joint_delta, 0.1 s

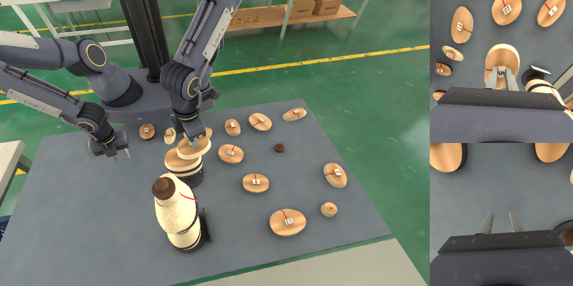R joints 22 46 32 133 -84 43 74, 314 -158 57, 0 0 -100, -16 99 0, 36. L joints 0 27 22 114 -36 55 -24, 392 122 199, 0 0 -100, 94 35 0, 17. Torso joints 588. Base. Camera 761 137 691, -58 9 -81, 17 99 -2

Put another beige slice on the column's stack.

L477547527472481509427483 B500500500
